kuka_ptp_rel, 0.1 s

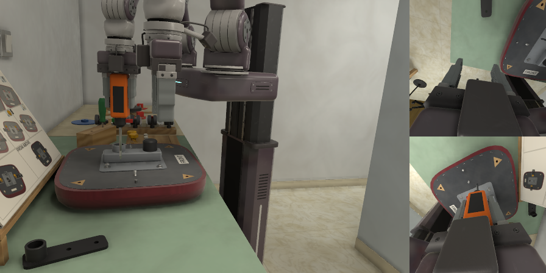R joints -52 33 19 84 -1 45 -16, 336 164 1053, 1 -2 -100, 94 -35 1, 46. L joints 43 10 28 111 0 31 -51, 297 407 1069, 0 0 -100, -14 -99 0, 68. Torso joints 822. Base. Camera 452 945 1156, -40 -89 -23, -91 40 4

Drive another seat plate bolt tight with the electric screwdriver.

R: PTP_REL {A1 1.25, A2 -0.97, A3 0.57, A4 1.22, A5 -0.02, A6 -0.84, A7 -0.97}
R: GRIP(36.6)
L: PTP_REL {A1 -0.03, A2 -0.10, A3 0.01, A4 0.09, A5 -0.02, A6 -0.03, A7 0.05}
